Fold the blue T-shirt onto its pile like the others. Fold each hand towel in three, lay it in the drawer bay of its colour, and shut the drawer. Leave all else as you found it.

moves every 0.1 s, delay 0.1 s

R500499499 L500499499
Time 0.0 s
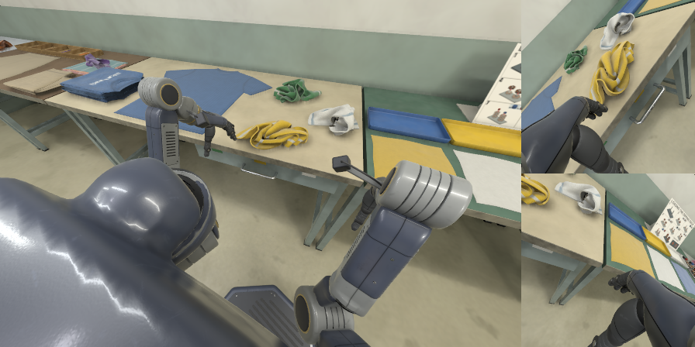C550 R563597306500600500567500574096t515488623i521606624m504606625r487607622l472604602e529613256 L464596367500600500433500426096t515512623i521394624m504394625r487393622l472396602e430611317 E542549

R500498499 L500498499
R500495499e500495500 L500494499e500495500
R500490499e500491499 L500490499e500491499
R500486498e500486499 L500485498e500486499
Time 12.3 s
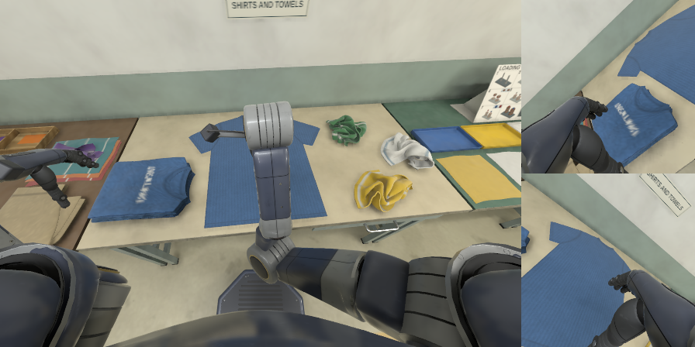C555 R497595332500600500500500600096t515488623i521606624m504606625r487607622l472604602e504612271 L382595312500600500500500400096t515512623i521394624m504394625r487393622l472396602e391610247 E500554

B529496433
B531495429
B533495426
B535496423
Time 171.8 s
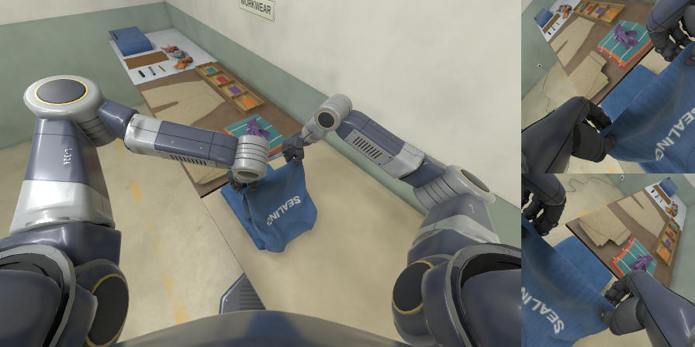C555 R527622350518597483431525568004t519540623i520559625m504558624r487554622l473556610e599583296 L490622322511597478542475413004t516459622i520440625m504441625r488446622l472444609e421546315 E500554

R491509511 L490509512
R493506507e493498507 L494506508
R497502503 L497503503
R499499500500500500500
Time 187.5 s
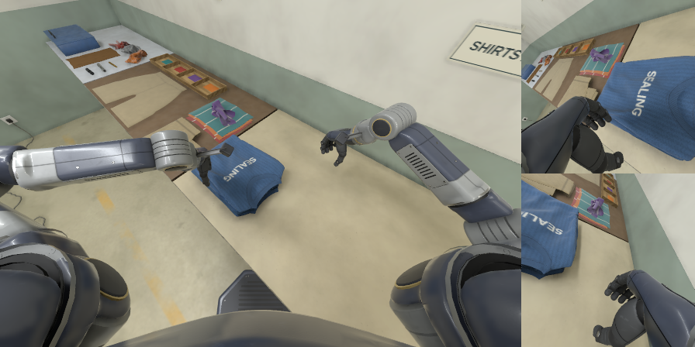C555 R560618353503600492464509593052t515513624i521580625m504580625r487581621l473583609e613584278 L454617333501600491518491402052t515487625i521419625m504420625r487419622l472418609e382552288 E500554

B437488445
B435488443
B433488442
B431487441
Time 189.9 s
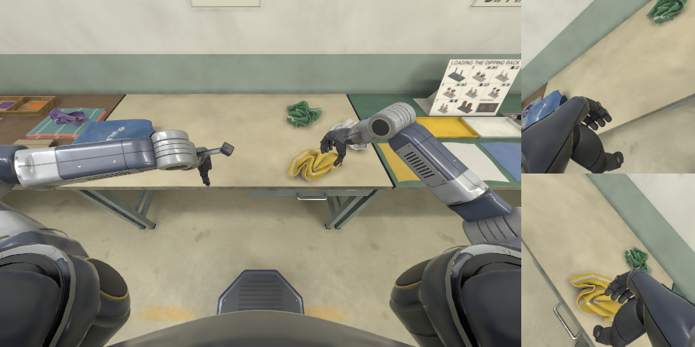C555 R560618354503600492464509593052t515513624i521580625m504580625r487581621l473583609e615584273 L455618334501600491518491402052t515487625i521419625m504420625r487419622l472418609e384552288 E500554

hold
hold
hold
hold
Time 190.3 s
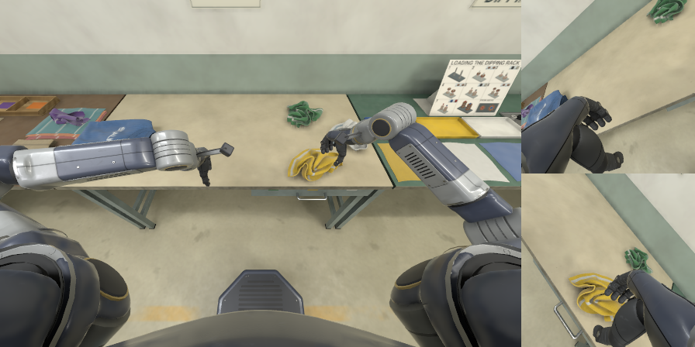C555 R560618354503600492464508593052t515513624i521580625m504580625r487581621l473583609e614584274 L454617334501600492518492402052t515487625i521419625m504420625r487419622l472418609e383552288 E500554

hold
Re492517502
Re482534503
Re477537504
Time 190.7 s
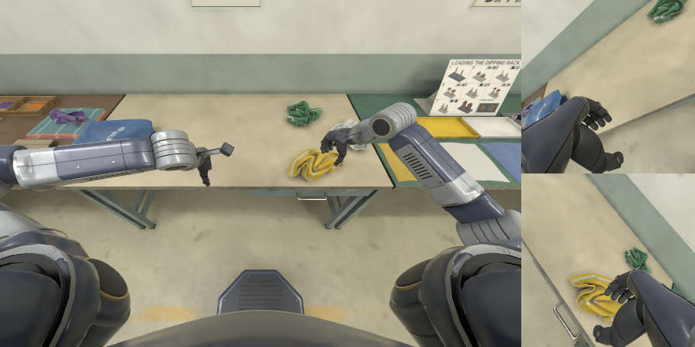C555 R560618354503600492464508593052t515513624i521580625m504580625r487581621l473583609e613587274 L454617334501600492518492402052t515487625i521419625m504420625r487419622l472418609e384552288 E500554

Re475534505
Re473531506
Re472528507
Re471525507
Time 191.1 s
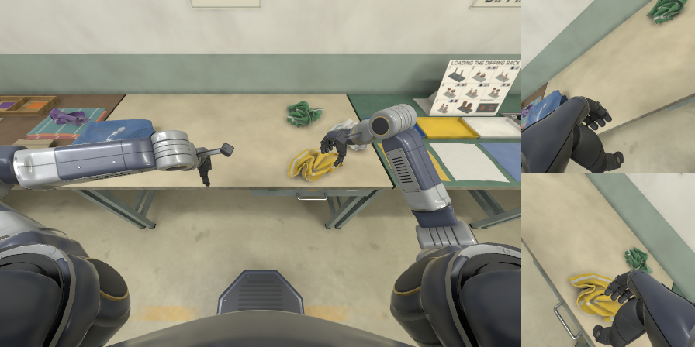C555 R560618354503600492464508593052t515513624i521580625m504580625r487581621l473583609e602603275 L454618334501600492518492402052t515487625i521419625m504420625r487419622l472418609e384552288 E500554

Re471522507
Re471519507
R500499499e471516508
Re471514508
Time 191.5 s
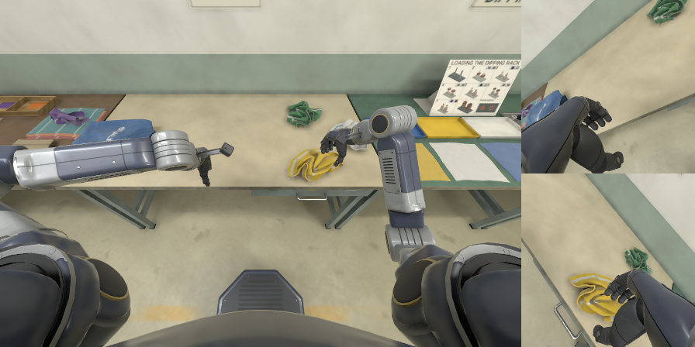C555 R560618353502600492464508593052t515513624i521580625m504580625r487581621l473583609e590613278 L454617334501600492518492402052t515487625i521419625m504420625r487419622l472418609e384552288 E500554

Re472512507
Re472509507
Re473508507
Re473506507
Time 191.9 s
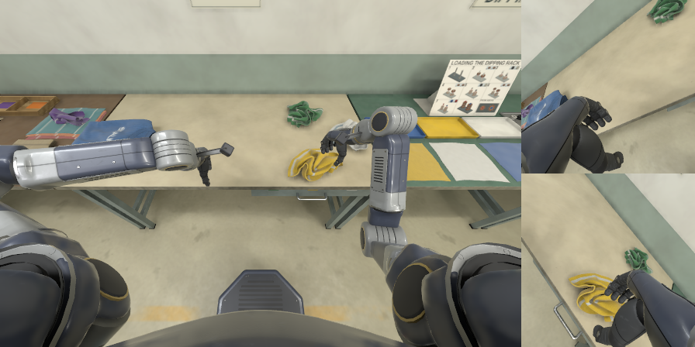C555 R560618353503600492464508593052t515513624i521580625m504580625r487581621l473583609e577619281 L454617334501600492518492402052t515487625i521419625m504420625r487419622l472418609e384552288 E500554

Re474505507
Re474503507
Re474502507
Re475500507
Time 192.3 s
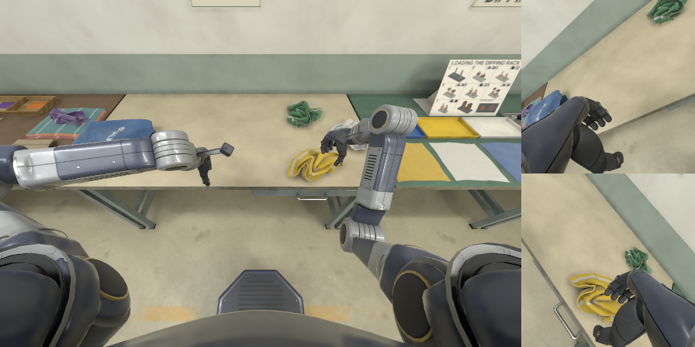C555 R560618353503600492464508593052t515513624i521580625m504580625r487581621l473583609e565621284 L455617334501600492518492402052t515487625i521419625m504420625r487419622l472418609e384552288 E500554

Re475499507
Re474498507
Re474497507
Re474495507
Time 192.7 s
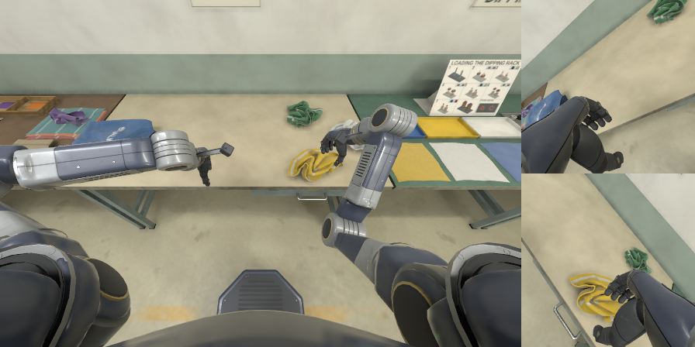C555 R560618353503600492464508593052t515513624i521580625m504580625r487581621l473583609e554621287 L455617334501600492518492402052t515487625i521419625m504420625r487419622l472418609e384552288 E500554

Re474494507
R500501497501500500500t500505500i500495500m500495500r500495500l500496500e480497502
R500505491504502501500e491507488
R501510484508504502500t500505500i500495500m500495500r500495500l500496500e498518472
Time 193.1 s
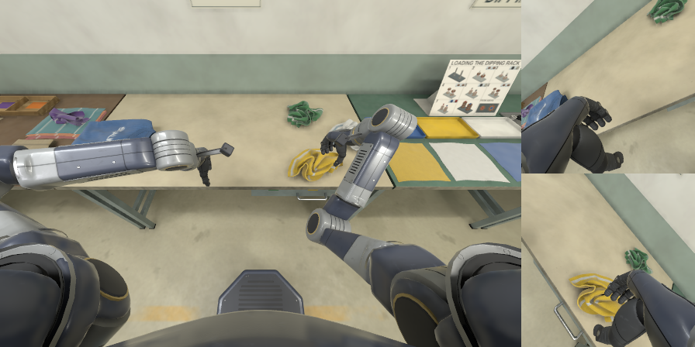C555 R560619353502600494464507593047t515515624i521578625m504577625r487578621l473580609e543619289 L455618334501600492518492402052t515487625i521419625m504420625r487419622l472418609e384552288 E500554

R501516477513505503500i500499500m500499500l500497500e499526455 L501499498
R501520473515505503500t500500501i500499500m500499500l500499500e501528438
R501523474515506503500t500504500i500497500m500498500l500499500
R501525477516506504500t500501500i500499500m500499500
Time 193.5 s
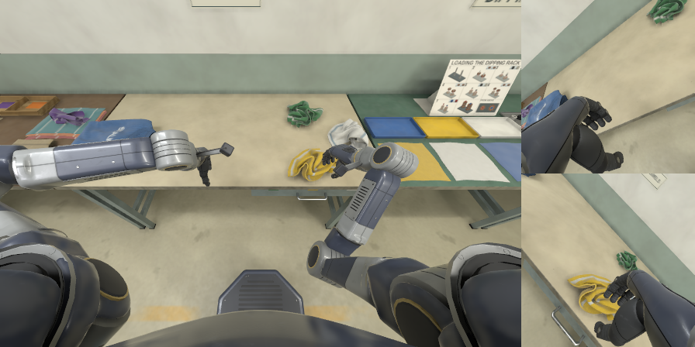C555 R560626344499599513472487595041t515518625i521575625m504575625r487575621l473577609e543629269 L455617334501600492518492402052t515487625i521419625m504420625r487419622l472418609e384552288 E500554

R500527479516506504500
R501528481515506504500
R501530484515505504500
R501533487516506504500
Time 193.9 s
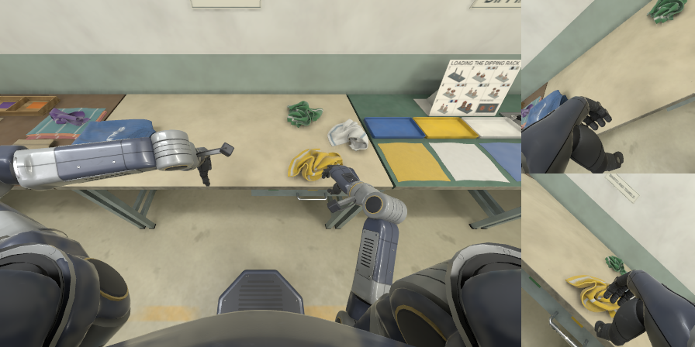C555 R560638336495593536482464591039t515520624i521574625m504574625r487575621l473577609e551632231 L455617334501600492518492402052t515487625i521419625m504420625r487419622l472418609e384552288 E500554

R501535490516506504500e525475447
R501533492515505503500e534477465
R502528495512505502500e543480482
R503524497510504501500
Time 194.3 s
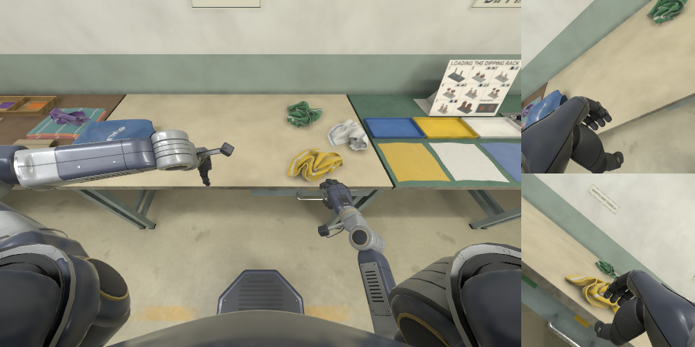C555 R560653333494583556491444582040t515519624i521574625m504574625r487575621l473577609e564622207 L455617334501600492518492402052t515487625i521419625m504420625r487419622l472418609e384552288 E500554

R503521499509503500500
R503523500509503500500
R501532500512503501500
R500541499515503501500e519506535
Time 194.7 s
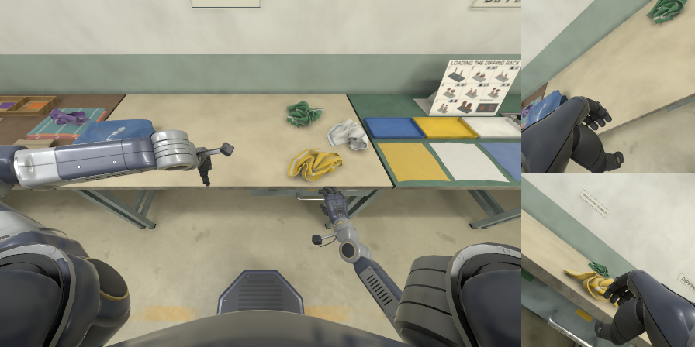C555 R561663333496574567495433574040t515519624i521574625m504574625r487575621l473577609e586614210 L454617334501600492518492402052t515487625i521419625m504420625r487419622l472418609e384552288 E500554

R499544500516503500500e499518537
R499543503515503500500e482525536
R500538509512503500500e473526535
R500531514508502500500
